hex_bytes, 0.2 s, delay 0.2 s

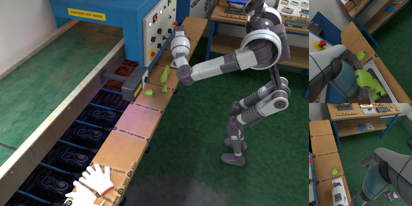R 343 784 1945, -44 90 2, 82 39 42, 119, tips 21 -14 152, 30 130 154, 6 130 155. L 219 1152 1962, -15 99 5, -36 0 -93, 56, tips 21 -20 153, 30 -96 154, 6 -96 155. Base. Camera 1274, 0 67 74, 100 0 0

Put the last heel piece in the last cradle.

800800800800800800000800800800800800800800800800804744845800800800A7E800800800800800800800800800800800800
